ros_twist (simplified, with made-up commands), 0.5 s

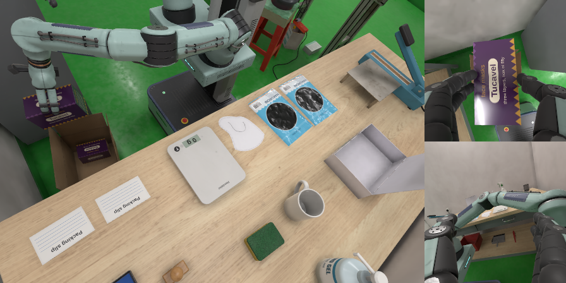R 543 -45 1117, -13 99 -7, 91 9 -40, 152, tips 0 -92 177, 15 90 178, -15 90 178. L 777 58 788, 24 -5 -97, -23 -97 0, 84, tips 0 55 177, 15 -47 178, -15 -55 178. Camera 708 782 1576, -40 -28 -87, -79 58 18

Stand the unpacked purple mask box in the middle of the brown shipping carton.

right_twist: {linear: {x: 0.000, y: 0.001, z: -0.091}, angular: {x: 0.00, y: 0.00, z: 0.00}}
right_gripper: {position: 0.152}
right_thumb: {thumb_x: 0.000, thumb_y: 0.000, thumb_z: 0.000}
right_index: {index_x: 0.000, index_y: 0.000, index_z: 0.000}
right_middle: {middle_x: 0.000, middle_y: 0.000, middle_z: 0.000}
left_twist: {linear: {x: 0.000, y: -0.001, z: -0.092}, angular: {x: 0.00, y: 0.00, z: 0.00}}
left_gripper: {position: 0.069}
left_thumb: {thumb_x: 0.000, thumb_y: 0.000, thumb_z: 0.000}
left_index: {index_x: 0.000, index_y: 0.000, index_z: 0.000}
left_middle: {middle_x: 0.000, middle_y: 0.000, middle_z: 0.000}
